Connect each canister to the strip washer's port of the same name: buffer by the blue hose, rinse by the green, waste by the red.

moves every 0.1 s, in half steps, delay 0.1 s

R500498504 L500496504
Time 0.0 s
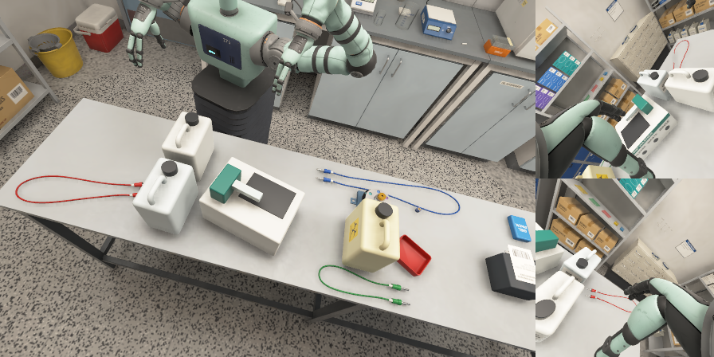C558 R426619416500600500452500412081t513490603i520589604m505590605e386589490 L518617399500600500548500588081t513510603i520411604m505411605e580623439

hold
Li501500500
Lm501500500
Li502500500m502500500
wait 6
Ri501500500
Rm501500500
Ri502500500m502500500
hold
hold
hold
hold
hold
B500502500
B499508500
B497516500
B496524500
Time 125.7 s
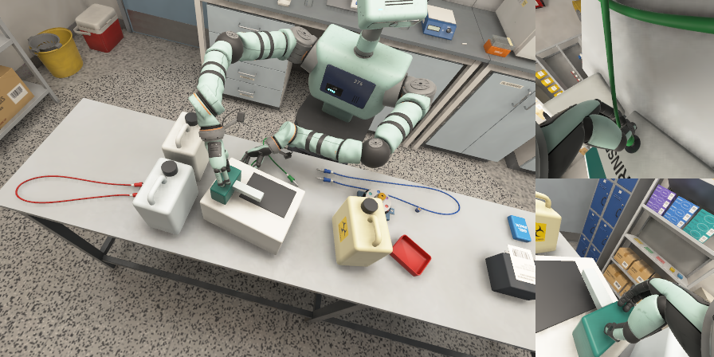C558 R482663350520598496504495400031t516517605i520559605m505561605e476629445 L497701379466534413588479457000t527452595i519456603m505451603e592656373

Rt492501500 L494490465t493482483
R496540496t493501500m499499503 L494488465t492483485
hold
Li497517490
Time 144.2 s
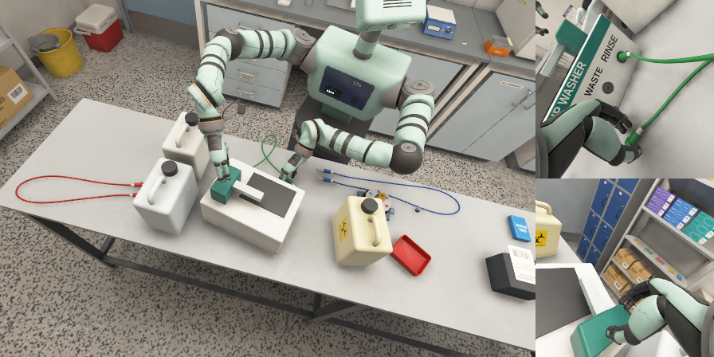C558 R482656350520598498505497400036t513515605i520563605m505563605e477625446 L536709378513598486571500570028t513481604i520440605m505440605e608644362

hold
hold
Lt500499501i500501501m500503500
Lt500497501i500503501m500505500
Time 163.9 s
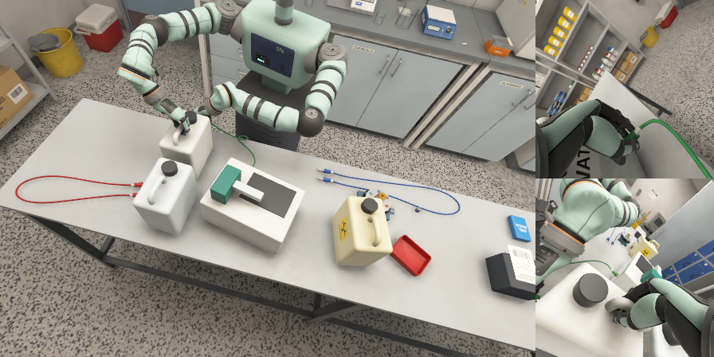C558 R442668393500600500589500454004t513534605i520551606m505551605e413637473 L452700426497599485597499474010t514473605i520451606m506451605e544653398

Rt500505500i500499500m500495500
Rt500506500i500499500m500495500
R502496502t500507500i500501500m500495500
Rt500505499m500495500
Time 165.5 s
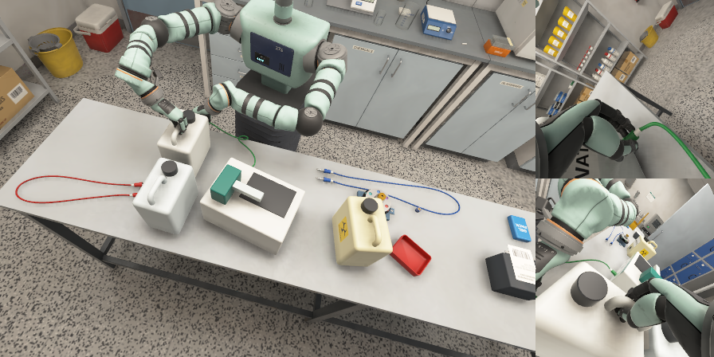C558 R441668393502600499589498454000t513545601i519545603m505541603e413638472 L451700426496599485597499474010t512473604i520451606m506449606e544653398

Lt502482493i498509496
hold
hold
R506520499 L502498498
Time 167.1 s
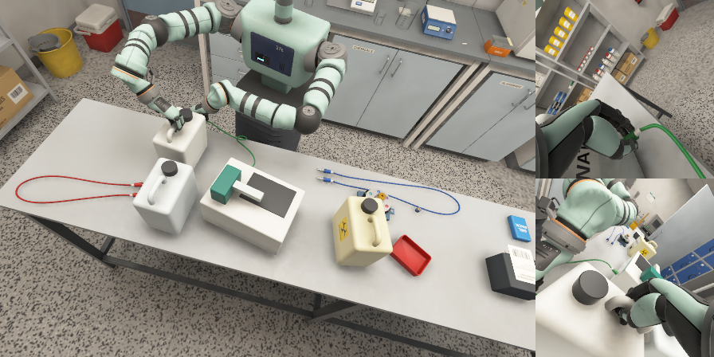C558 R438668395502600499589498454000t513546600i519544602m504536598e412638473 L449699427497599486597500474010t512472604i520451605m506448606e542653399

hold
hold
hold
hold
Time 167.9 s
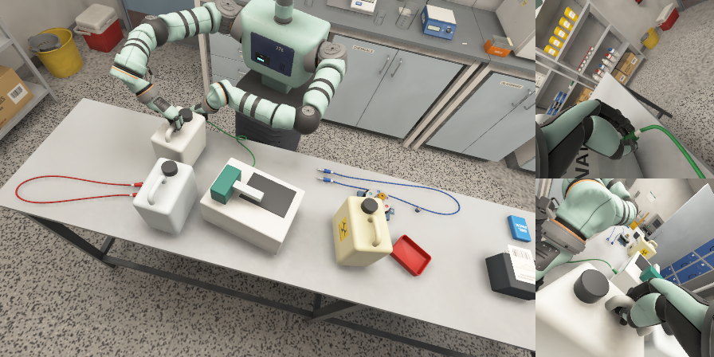C558 R437668394501600499589498454000t513546600i519543601m504535599e412638473 L448699427497599487597500474010t511472604i520451605m506449606e541653399

R499498506t506530477i497487494m499490494 L502500500500500500500
R503496506t502511494i499495498m500496498
Rt500499500i500500499m500501500 L506498503
Rt500499500i500501500
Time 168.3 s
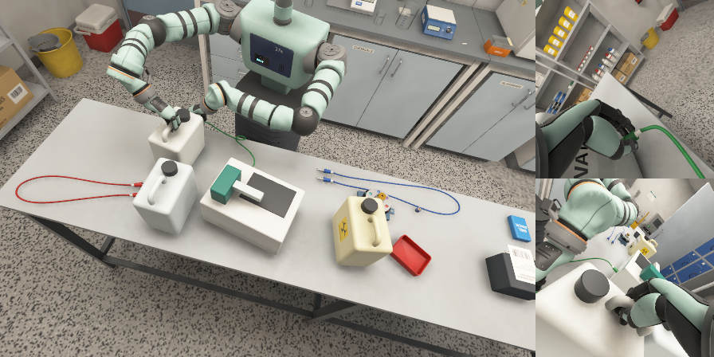C558 R435668394501600500589499454000t512545600i520544602m504535599e411638474 L447699427497599487597500474010t512472604i521451605m506448606e540653400

Rt501498500i500502500m500502500
Rt501499500i500501500m500503501
Rt501491501i500506501m500510503
Rt501477503i501515503m500523506
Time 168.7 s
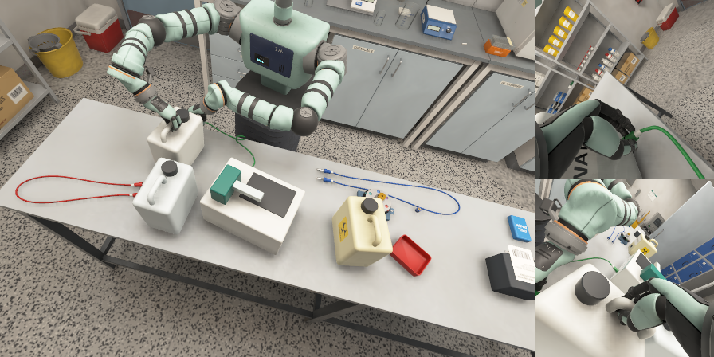C558 R435668395500600500589500454000t512543600i520547602m504536598e411637475 L447699427497599487597500474009t511472604i520452605m506448606e540653400

Rt501464504i502521503m500530507 Lt507482493m499514493
R508496503t501463501i500521502m500525505
Rt502473498i499512500m501513501
Rt500495500i499504500m501505501
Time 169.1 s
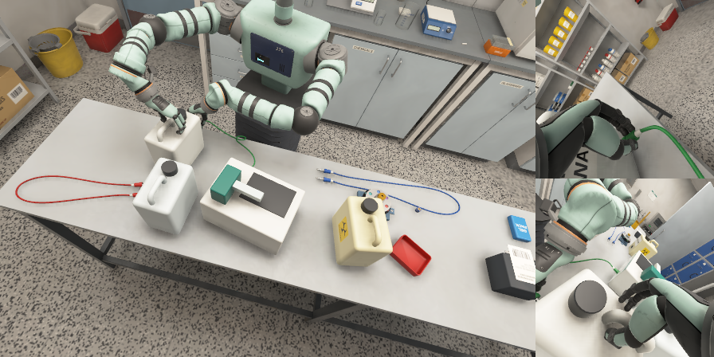C558 R437667395500600500589500454048t514507604i521569605m504565605e411637475 L448699428497599487596500474010t512472604i521452605m507448606e540653400

Rt499507501i499499500
Ri500497500
Rt499507501
hold
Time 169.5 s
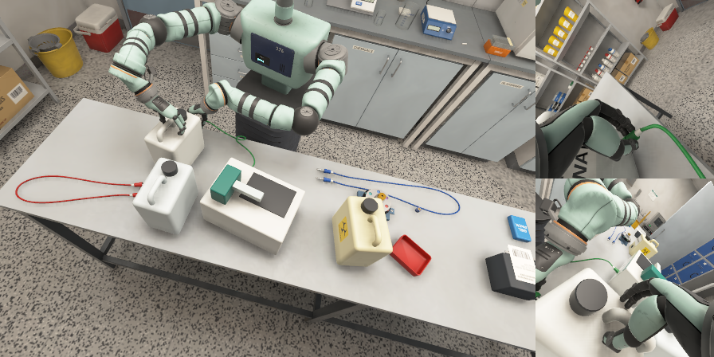C558 R436668395500600500589500454047t513508604i520569605m505568605e411637475 L448699427497599487597500474010t513472604i521452605m507449606e540653400

hold
Lt507481493m497514493
R504494502
R504480502
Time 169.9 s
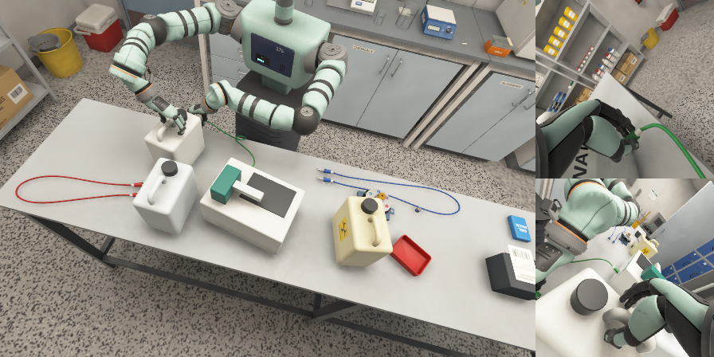C558 R436668395500600500589500454045t512511605i520568605m505568605e411637475 L448699427497599487597500474010t513472604i521451605m506449606e540653400

R504464500
R504450500e516488486
R504444500498500498500e516492484 Lt503481493m500510495
R504452500495502493500e507500493 Lt499486495i498507498m501504498
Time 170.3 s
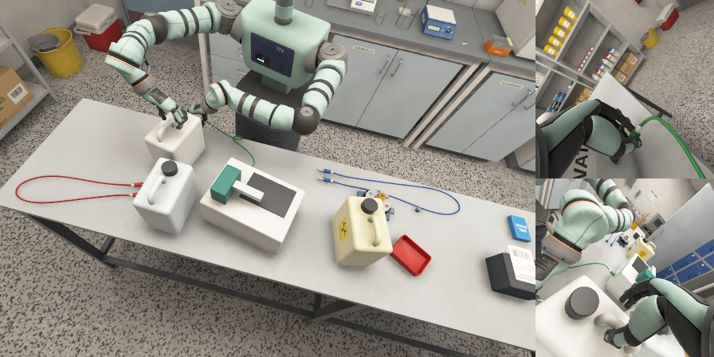C558 R436659395500600500589500454045t512511605i520568605m505568605e412635474 L448699427497599487597500474008t518473605i521450605m504454603e540653400

R506464499491504487500
R509476495488506481500 Lt498486495
R509484493485508476500 Lt498486496
R511488495485508472500
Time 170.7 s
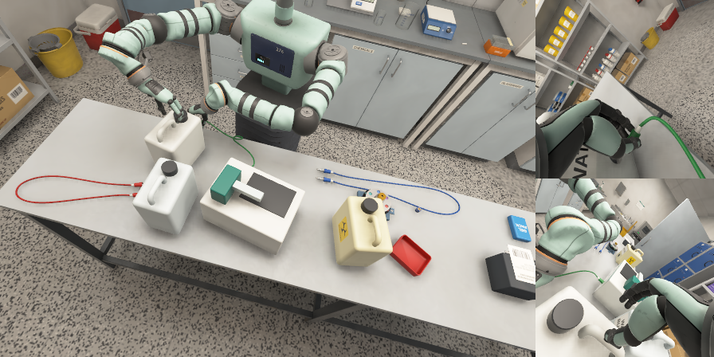C558 R438653393512599492586486452045t512511605i520568605m505568605e412636474 L448699427497599487597500474009t517473604i520450606m505452604e540653400

R513488495485508472500
R511488493483508474500
R511490493483508474500
R509492495488508479500 Lt498486495
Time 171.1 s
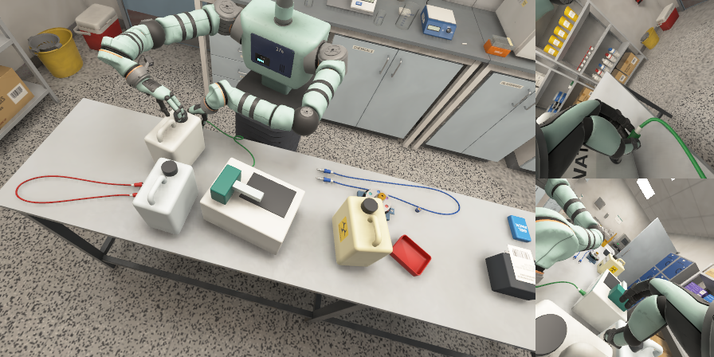C558 R441650391531593479578463450045t512511605i520568605m505568605e408643478 L448699427497599487597500474009t516473605i520450606m505452604e540653400

R506494497491504487500
R504496498497502494500
hold
hold
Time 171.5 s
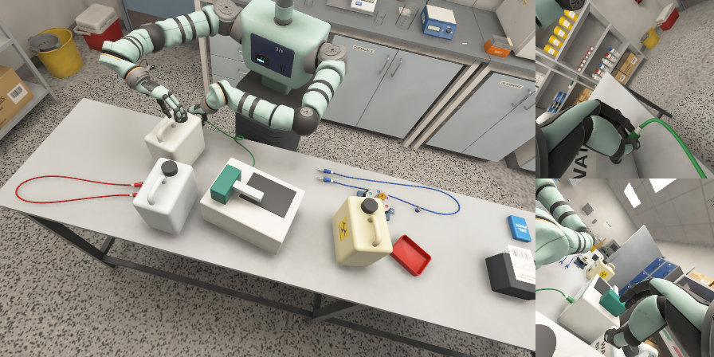C558 R441649390538588473572453449045t512511605i520568605m505568605e406647479 L448699427497599487597500474009t515473605i520450606m505452604e540653400

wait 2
Rt504502500i500503500m500501500
Rt524513499i501514499m500510501
R504496502t542533489i501531493m500530500
Rt542551474i502540484m499547490 Lt498486495i499506498m500505498
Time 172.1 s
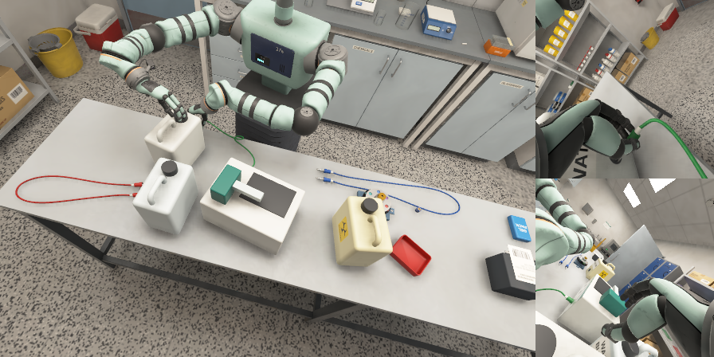C558 R441649390538589473572453449046t526517605i521577605m505573606e407647479 L448699427497599487597500474009t515473605i520450606m505452604e540653400

Rt519559463i501536479m499548480
Rt494549466m499532481
Rt486529480i500510491
Rt492511492i500505495m499505495
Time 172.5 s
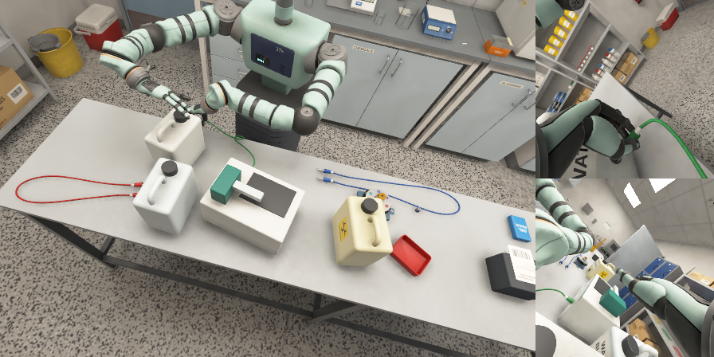C558 R442649390538589473572453449030t556579567i522617585m504626589e406647479 L448699427497599487597500474009t514473604i520450606m506452604e540653400

Rt494504498m499502498
R500514502498500500500t496502500m500500499 L504498502
R496542500498502500500t496502499 L505496507
R490562499 L507496511500504500500
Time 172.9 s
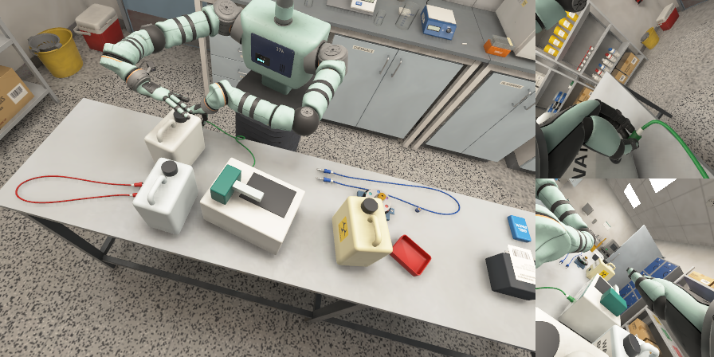C558 R441652390538588473572453449025t548586563i522621581m504628587e406648480 L448699428497599487597500474000t513466602i519454605m506454603e540653400

R488574499500502500500m500499500 L511496513498512502500t501494498i499504498m499503499
R490566499m500499500 L513496514498518502500t500508503i501499501m500498502
R498534502500502500500m500503496 Lt500505503i501501501m500501502
L506498503500504500500t500503503
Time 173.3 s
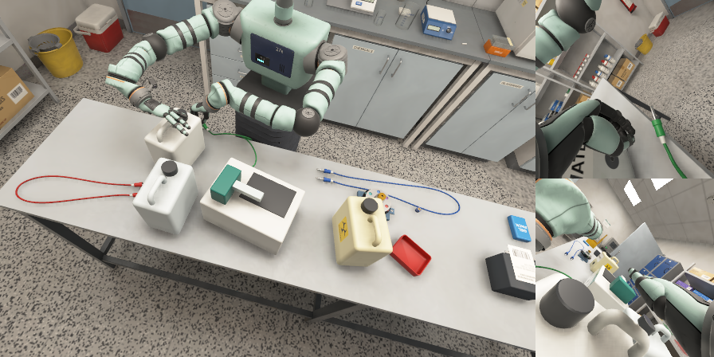C558 R438667389538588472571453448022t546587562i522621581m504624591e406657481 L450699430495599486594500466000t513465602i520455604m505455604e541653399

Lt500499502i500503501m500503501
Lt500496500i500503500m500503500
Lt501495498i499502499m500502499
Lt501487495i498506497m499506497 B498495500
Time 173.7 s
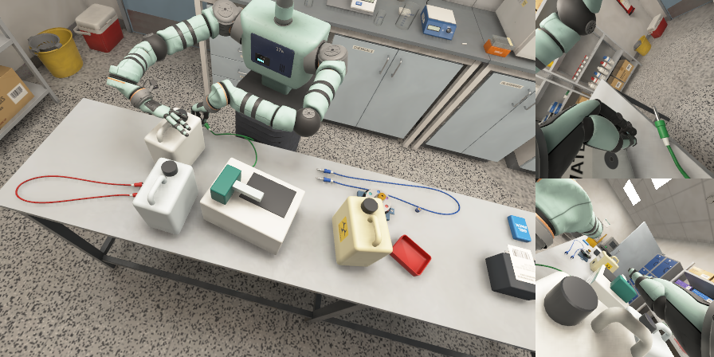C558 R439667389538588472571453448023t546587562i522621581m504626589e406658482 L450699430495599486594500465000t513466605i520457606m505457605e542653399

Lt501490497i499504499m499505498 B493483500
Lt500497500i500502500m500502500 B488469500
Rm500499500 Lt500498499 B484458499
Rm500503496 Lt500497499 B481452499
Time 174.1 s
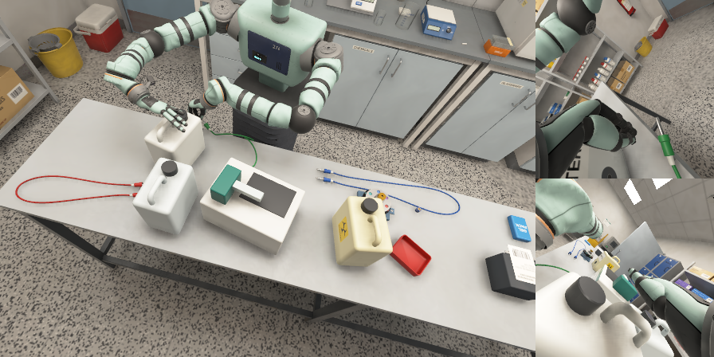C558 R433667396537588472571453448023t546587562i522621581m504626589e400658488 L445699437494599487594501465000t513464605i520458606m505458605e536653405

B480451500
Li499503499m500502499 B483457500
B487467499
Li499502499 B492480499
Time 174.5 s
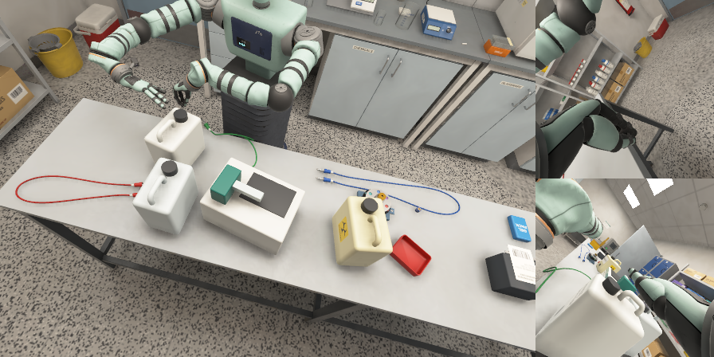C558 R417667416538588471571452448024t546587562i522621581m504626589e386658505 L428699456495599485594499465000t513465604i520458605m505458605e522653422

Rm500499500
R509498495
Rm500503496 Lt501495499
hold
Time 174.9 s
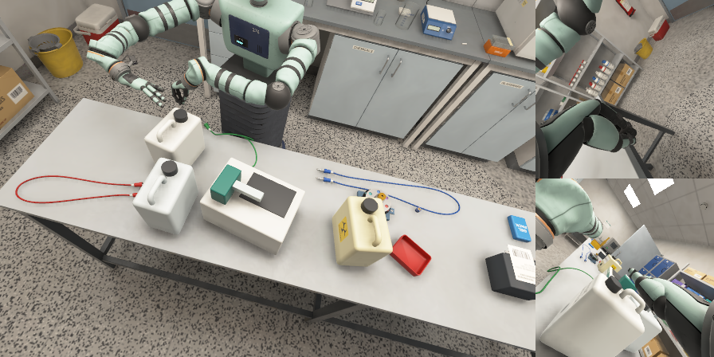C558 R416667416538588472571453448022t546587562i522621581m504624592e383658509 L427699457495599486594500465000t513465605i520458605m506458605e519654426

hold
Lt500496499
Lt500497499
hold
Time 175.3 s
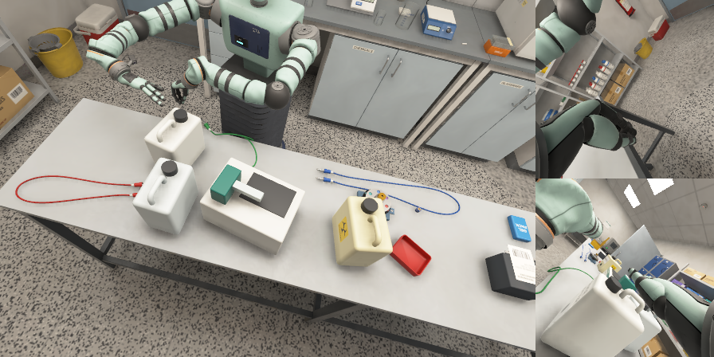C558 R415667417538588472571453448024t546587562i522621581m504626589e383658510 L427699458495599486593500465000t513464605i520458605m506458605e518653426

Rm500499500
Rm500503497
Rm500500499
Rt508495503i500497503m500499500
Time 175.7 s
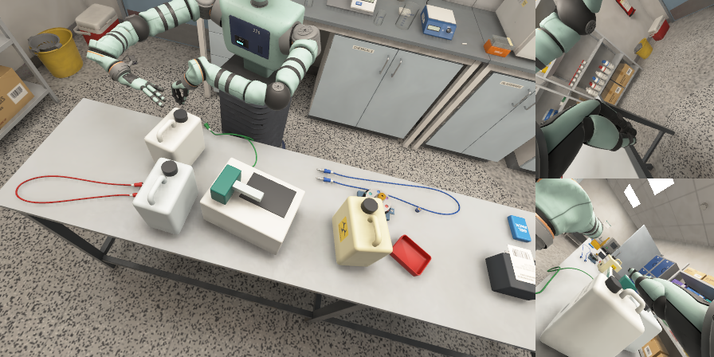C558 R416667417538588472571453448023t546587562i522621581m504626590e383658509 L427699457495599486594500465000t513465605i520458605m506458605e518653426

Rt519475516i499488512m500493506
Rt514449531i499480517m501483510
Rt487429539i498474518m501473511
Rt455425528i499479513m501473508
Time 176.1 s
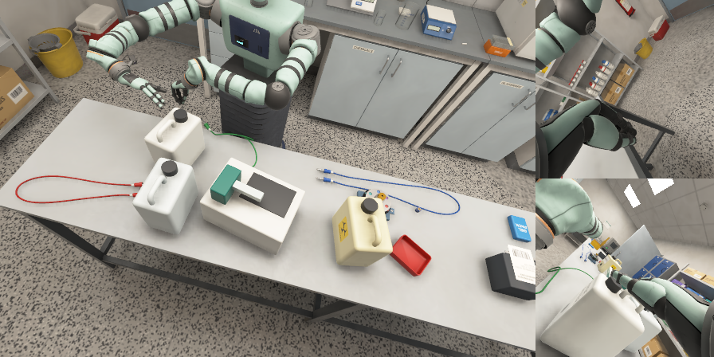C558 R415667417538588472571453448041t564556583i521607595m504612601e383658510 L427699457495599486594500465000t513465605i520458605m506458605e518653426

Rt453447513m501483503
Rt468469500
Rt487487497
Rt494495498 Lt500497499i500501500
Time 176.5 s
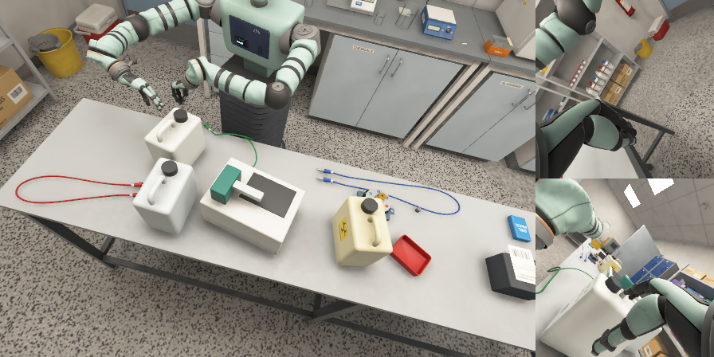C558 R415667417538588472571453448081t517493604i520588605m505590606e383658510 L427699457495599486594500465000t513465605i520458605m506458605e518653426

Lt504496499i501497501m500501500
Lt521488495i505476503m501486505
Lt535476485i507448495m503454505
Lt536466473i505433479m500432493
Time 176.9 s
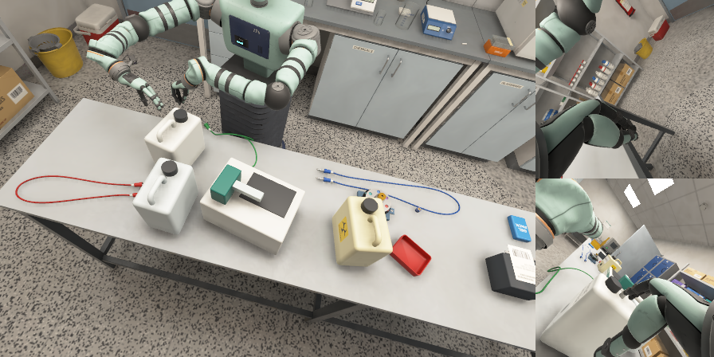C558 R415667417538588472571453448081t513490603i520588605m506590606e383658510 L427699457495599486594500465000t525459603i523444608m506451609e518653426

Lt519463466i499446474m497434479
Lt503470471i497471480m496455475
Li496490490m497479484
Lt493491493i498496495m499492492
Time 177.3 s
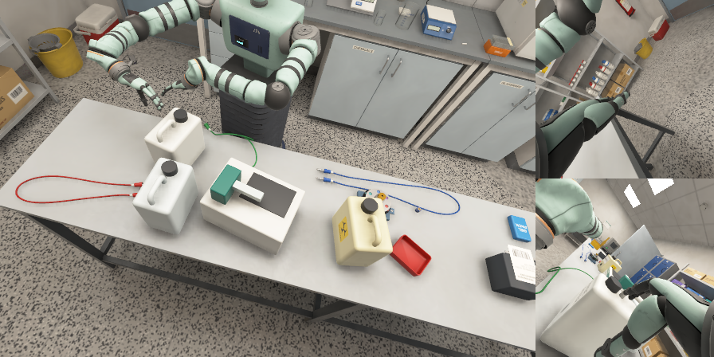C558 R415667417538588472571453448081t513490603i520588605m506590606e383658510 L427699457495599486594500465027t554419567i524382585m504376591e518653426

Lt494496498m499497496
Rt500503501i500499500m500499499 Lm500498498
R503498510502506502500t500512502i500493501m500493500 L521490496502498502500t498498499
R503502525502516504500t500517501i500488500m500488500 L546482489502496504500
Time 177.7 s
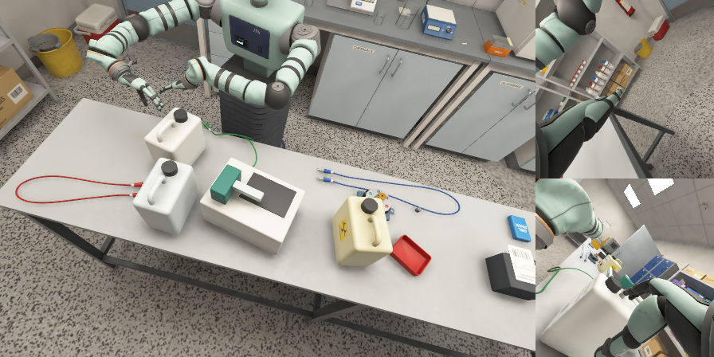C558 R415667417538588472571453447081t513491603i520586605m506589605e383658510 L427699457495599486594500465026t547413563i523379581m504371586e518653426

R504506537503524506500m500488500 L573474480503494506500
R507506547505530509500t499511500m500488500 L592466474505492509500t501500500
R508508551505534509500t499511500i500494499m500488500 L602462471507492509500t499500500
R506510551505534509500t500508500i500489500m500488500 L604464472507492507500t499500500
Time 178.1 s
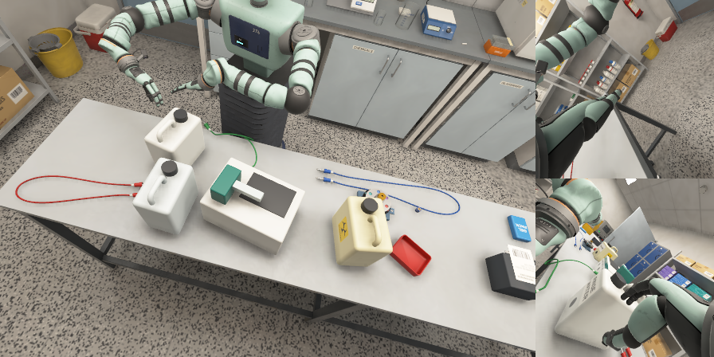C558 R415669425526591468561458432054t513508605i520575605m505574605e376657521 L444693452489599489595507470025t548413562i523379581m504371586e535652421

R506510551505534509500t500506500i500487500m500488500 L600462467505492507500t501500500
R506510549505536509500t500504500i500490500m500495500 L597460465507490509500t499499500
R513510542507536509500i500495500m500495500 L591454458507490511500
R520510535507534507500t500503500i500497500 L584448449507490511500t501500500
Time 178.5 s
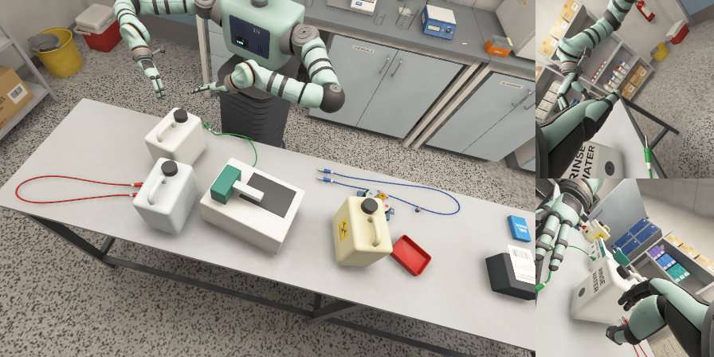C558 R416672436511593466542465417033t513516605i520561605m505563605e370649535 L465685445482598493596516477025t547413562i523379581m504371586e562647422

R530512524507534505500 L579446443507488511500
R537512514509536505500t501500500 L574442438507488513500
R539512509509536505500t500501500 L572440436507488513500t499500500
R541512507510536503500t500501500 L570442438507488513500
